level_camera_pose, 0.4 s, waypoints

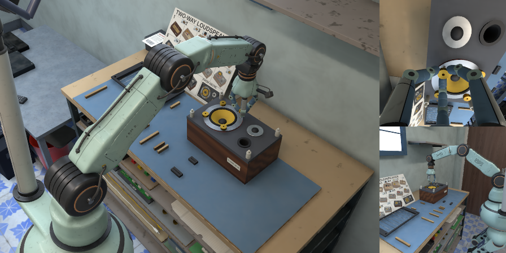R 190 943 1060, -1 100 -1, -92 -1 -39, 17, tips 0 -15 146, 15 9 146, -14 8 146. Base. Camera 1115, 0 70 72, 100 0 0
R547736515499600499408499461017t500500500i500500500m500500500 B500500500

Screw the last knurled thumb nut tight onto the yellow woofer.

R547736515499600501408500461002t500509495i487493493m512494494
